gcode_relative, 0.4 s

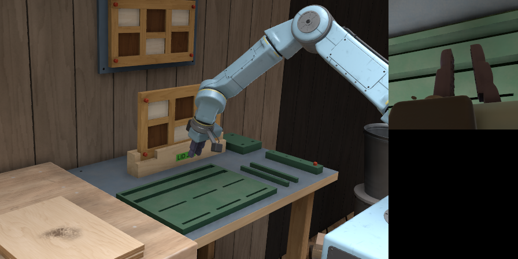R 702 69 68, 34 0 -94, 0 -100 0, 19. Base. Camera -202 987 511, 67 -68 -28, -70 -71 5

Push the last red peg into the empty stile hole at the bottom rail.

G91 G1 X-49.2 Y-84.3 Z-6.5 A0.1 B17.9 C0.2 S22.0
